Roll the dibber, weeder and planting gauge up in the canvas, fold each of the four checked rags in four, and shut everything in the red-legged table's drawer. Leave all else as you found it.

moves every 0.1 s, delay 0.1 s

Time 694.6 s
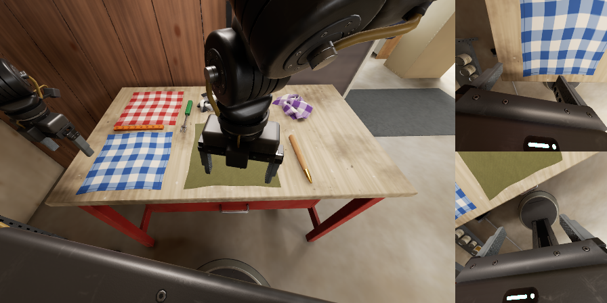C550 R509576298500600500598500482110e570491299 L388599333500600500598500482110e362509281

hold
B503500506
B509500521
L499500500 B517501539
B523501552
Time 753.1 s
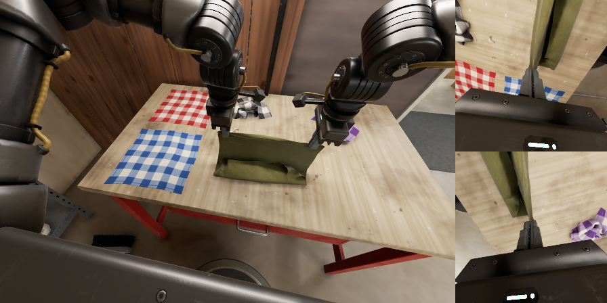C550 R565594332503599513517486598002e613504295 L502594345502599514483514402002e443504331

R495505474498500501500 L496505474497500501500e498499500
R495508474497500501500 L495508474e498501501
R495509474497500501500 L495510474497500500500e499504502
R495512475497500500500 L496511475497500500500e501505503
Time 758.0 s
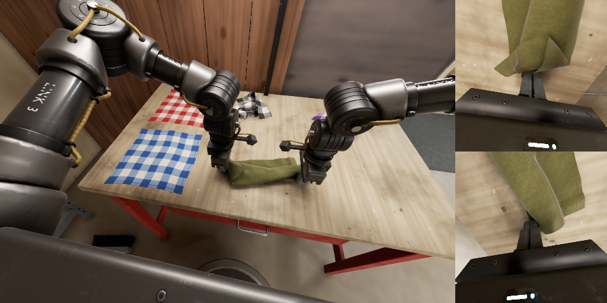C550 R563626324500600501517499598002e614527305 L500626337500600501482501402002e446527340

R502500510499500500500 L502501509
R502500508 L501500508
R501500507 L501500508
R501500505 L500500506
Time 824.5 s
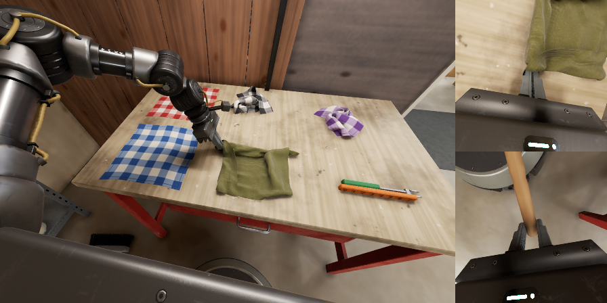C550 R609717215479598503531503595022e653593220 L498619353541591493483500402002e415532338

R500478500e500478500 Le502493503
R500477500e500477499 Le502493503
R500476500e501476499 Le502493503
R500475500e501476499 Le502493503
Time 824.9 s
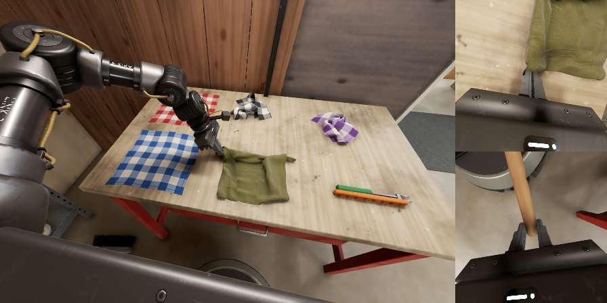C550 R609717215479598503531503595022e654593220 L498629353541591493483500402002e416538339

R499475500e501476500 Le503493503
R500475500e501476500 Le503492502
R500477500e501477499 Le503493502
R500479500e500479499 Le503494502
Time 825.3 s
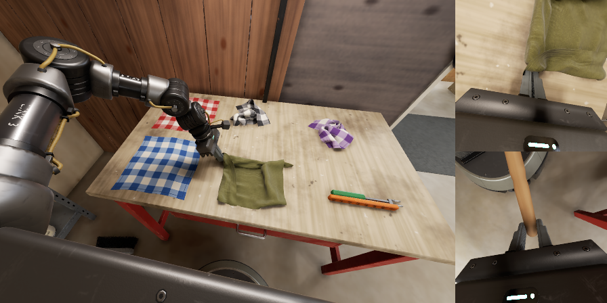C550 R609715215479598503531503595022e654592220 L498637353541591493483500401002e417544341

R500478500e500478500 Le503493502
R500478500e500478501 L500500500e503493501
R500479500e500479500 Le503493501
R500479500e500479500 Le503493501
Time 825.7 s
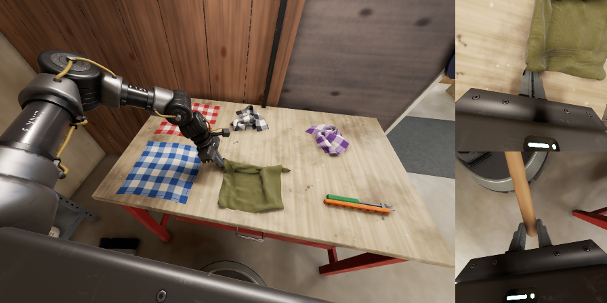C550 R609715215479598503531503595022e654592220 L498646353541591493483500402002e419550341

R500479500e500479500 Le503493501
R500479500e500479500 Le503494500
R500479500e500479500 Le504494500
R500479500e500479500 Le504493500
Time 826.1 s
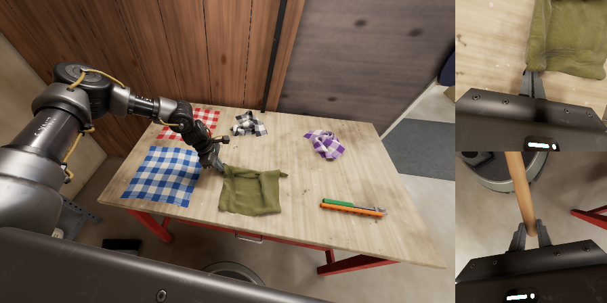C550 R609715215479598503531503595022e654592220 L498655353541591493483500401002e421556341

R500480500e500480500 Le504493500
R500481500e500481500 Le503494499
R500482500e499482500 Le503494499
R500483500e498482501 Le504493499
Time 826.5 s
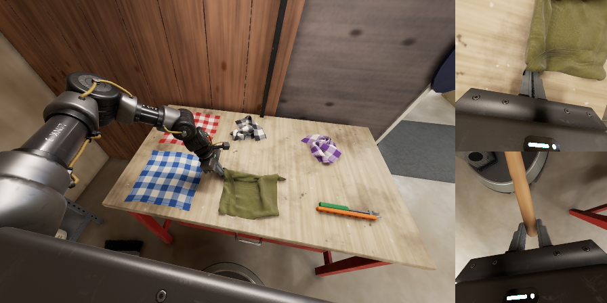C550 R609716215479598503531503595022e654592220 L498663353541591493483500402002e422562341

R500484500e498484501 L500499500e505493499
R499485500e499485501 Le504495499
R499487500e500487500 Le502496499
R500489500e500489500 Le502497499
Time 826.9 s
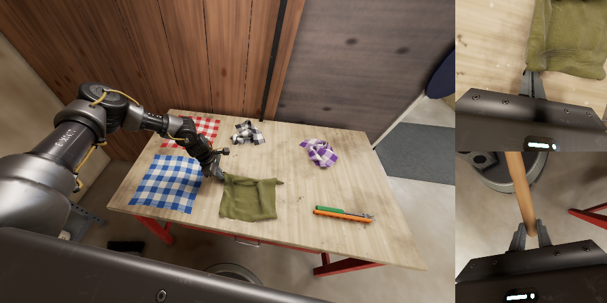C550 R609717215479598503531503595022e653594220 L498671353541591493483500402002e424567341

R500490500e500490500 Le502496499
R500491500e500492500
R499493500e500494500
R500495500
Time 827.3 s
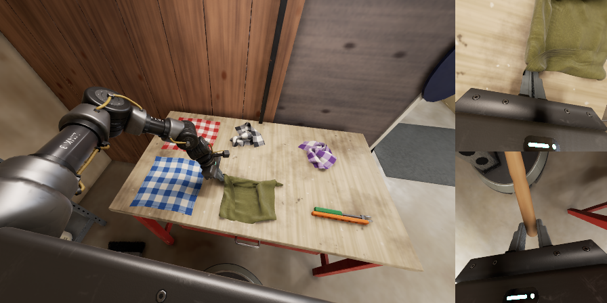C550 R609717215479598503531503595022e653594220 L498674353541591493483500401002e425569341

R500497500
hold
hold
R500495503
R501490506501499499500
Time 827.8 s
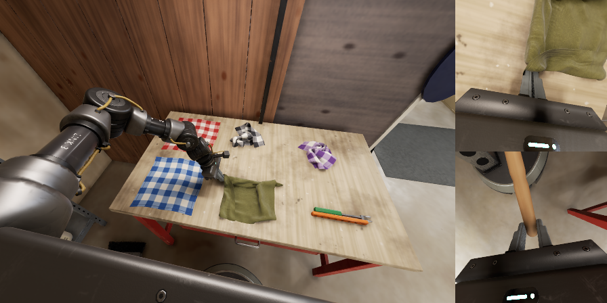C550 R609717215479598503531503595022e654593220 L498674353541591493483500401002e425569341

R504482512
R506475517501499498500
R507468523502499497500
R507464524502498497500
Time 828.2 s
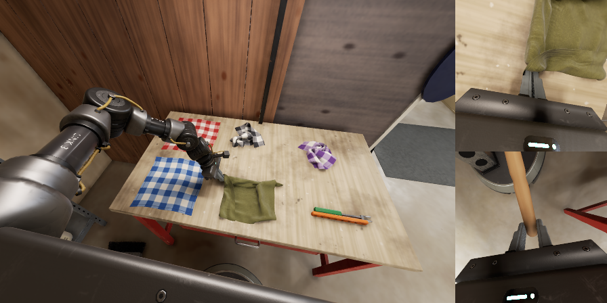C550 R611709221482598505530501595022e657584220 L498674353541591493483500401002e425569341

R507462526502498497500
R507461527502498497500
R506461528502498497500
R505461528502498497500
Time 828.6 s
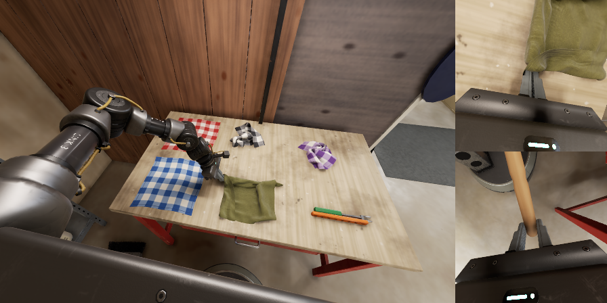C550 R614693232486599507527497596022e661571217 L498674353541591493483500401002e425569341

R503461529502498497500
R502462529501498497500
R502463530501498498500
R502465531501498498500
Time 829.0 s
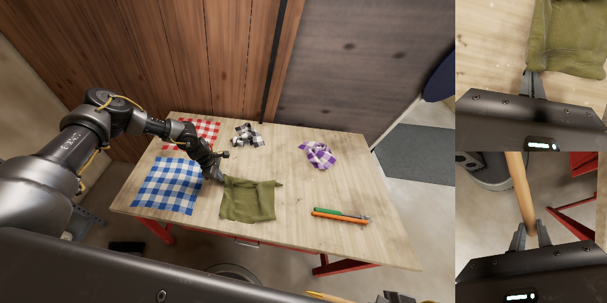C550 R615677244490599509524494597022e662562215 L498674353541591493483500401002e425569341

R503471533501498498500
R506477536500498499500
R509484541499498500500
R510490544499498500500
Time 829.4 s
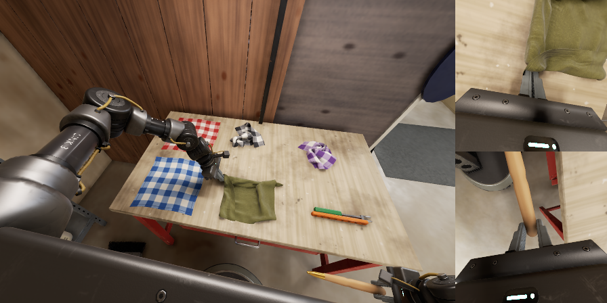C550 R617666258492599510521492597022e663561220 L498674353541591493483500401002e425569341

R511494545499499500500e499507531
R512495546499499501500e499504531
R513495546499499501500
R514497544499499501500
